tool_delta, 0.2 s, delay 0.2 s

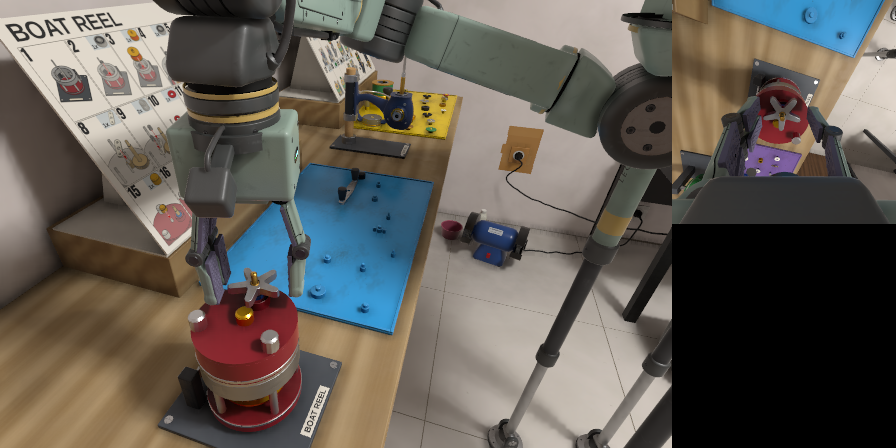R -70 240 278, 0 100 0, 100 0 -3, 60. Camera 387, 1 55 84, 100 -1 0

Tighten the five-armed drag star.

R502499500500500397500
